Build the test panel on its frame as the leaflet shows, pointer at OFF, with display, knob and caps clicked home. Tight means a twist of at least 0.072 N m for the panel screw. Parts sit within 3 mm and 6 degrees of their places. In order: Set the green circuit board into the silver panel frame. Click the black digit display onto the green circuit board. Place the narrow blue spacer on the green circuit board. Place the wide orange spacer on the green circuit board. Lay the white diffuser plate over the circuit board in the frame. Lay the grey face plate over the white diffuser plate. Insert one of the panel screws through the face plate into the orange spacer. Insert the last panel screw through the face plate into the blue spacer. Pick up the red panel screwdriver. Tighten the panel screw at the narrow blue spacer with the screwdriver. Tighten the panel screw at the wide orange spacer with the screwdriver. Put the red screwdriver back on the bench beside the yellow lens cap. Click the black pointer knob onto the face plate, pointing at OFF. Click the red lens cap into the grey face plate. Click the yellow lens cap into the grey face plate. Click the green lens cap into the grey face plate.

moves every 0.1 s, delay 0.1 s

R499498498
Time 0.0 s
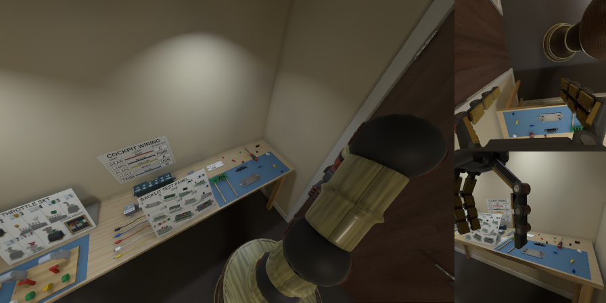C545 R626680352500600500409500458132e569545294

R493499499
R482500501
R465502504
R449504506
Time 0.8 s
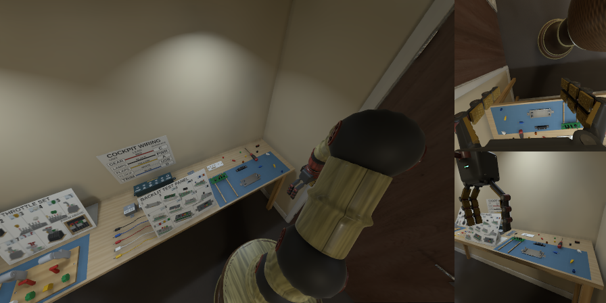C545 R597683356501600500409501459132e558542293

R432507508
R432506509
R431506506
R430506502
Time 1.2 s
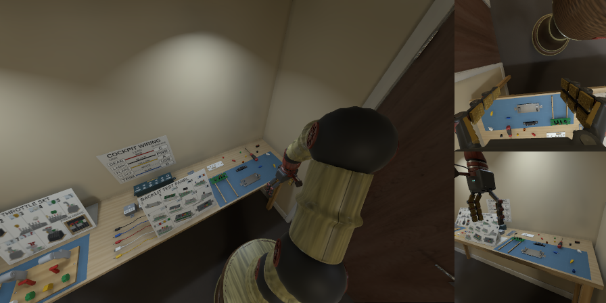C545 R570686361502600500409501459132e548541293

R432507493501499502500
R434507482
R436508473
R437508468
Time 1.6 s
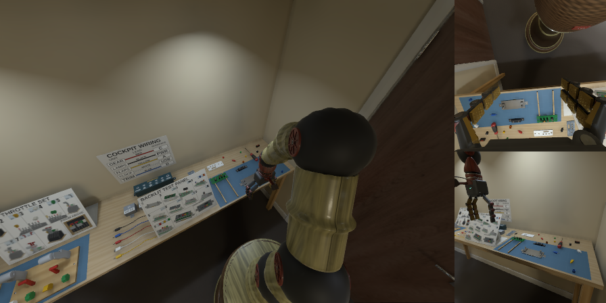C545 R544690357502600500409502458132e540540291

R437508468
R438508469
R438508470
R438508470
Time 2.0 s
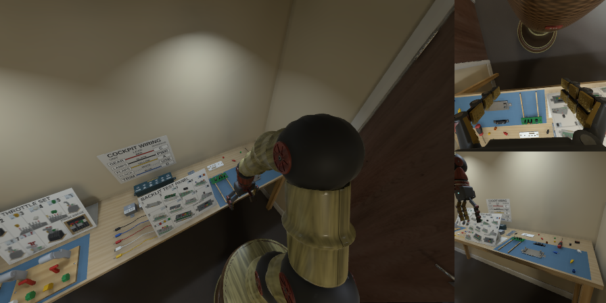C545 R519694346502600501409502458132e532540286

R439508470
R441508469
R447507473
R455505477
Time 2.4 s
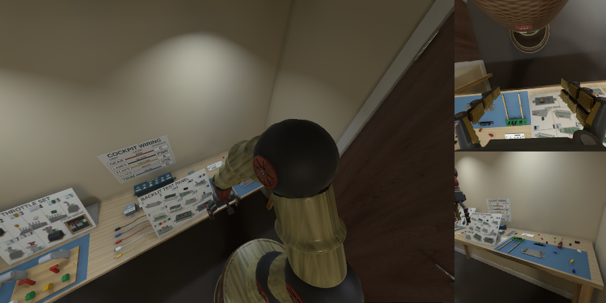C545 R495697335502600501409502458132e524541285

R467504483
R478502488
R488500494
R495499498
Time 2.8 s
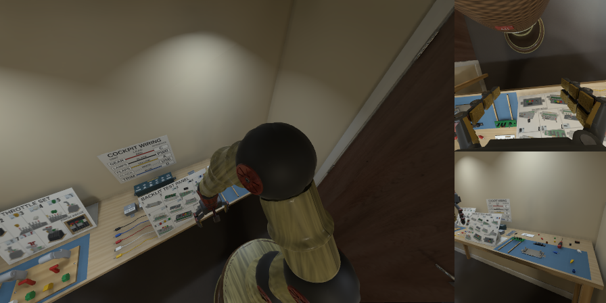C545 R482699329501600501409501458132e518542285

R500499499499500501500
hold
hold
hold
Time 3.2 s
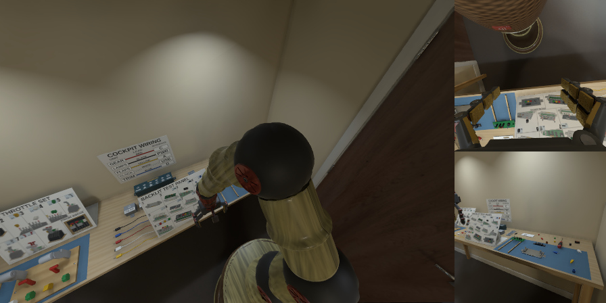C545 R481699328500600500409500458132e517542285

hold
R502497499
R503497499
hold
hold
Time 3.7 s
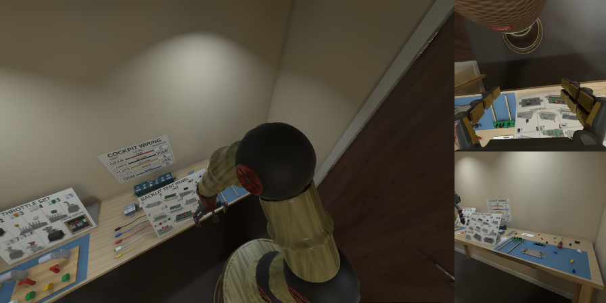C545 R481699328500600500409500458132e518542285

hold
hold
B503495500
B508487500
B514477500
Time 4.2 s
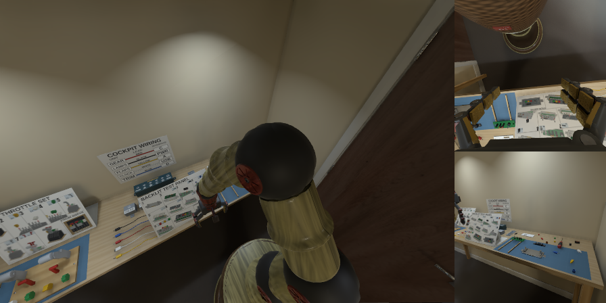C545 R482699329500600500409501458132e518542285

B519468500
B524460500
B528453500
B532447500
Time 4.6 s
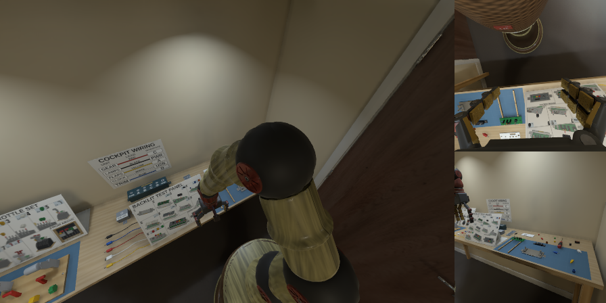C545 R482699329500600500409500458132e517542284

B535442501
B537438501
B538436500
B538436500
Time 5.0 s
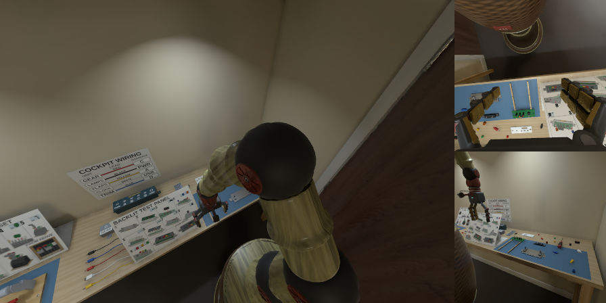C545 R482699329500600500409500458132e516542282

B538437500
B536440500
B534443500
B531449500
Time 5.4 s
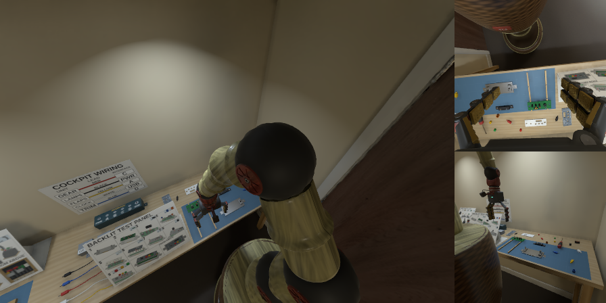C545 R481699328500600500409500458132e515542281

B527455500
B522463500
B517471501
B512480500
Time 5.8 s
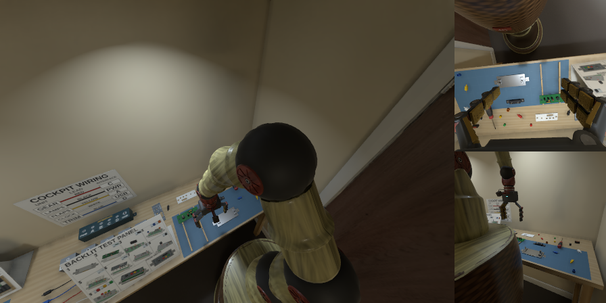C545 R481699327500600500409500458132e516542282

B506490500
hold
hold
hold
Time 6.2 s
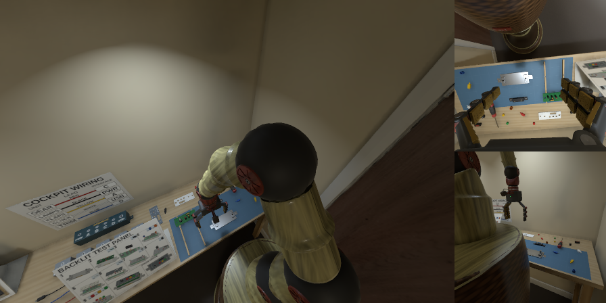C545 R481699327500600500409500458132e517542283

hold
hold
hold
hold
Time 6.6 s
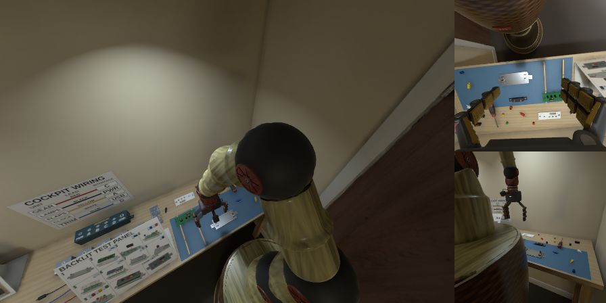C545 R482699328500600500409500458132e518542285

hold
R492506503500508500460
R481515508500517500460
R466527515500528500460
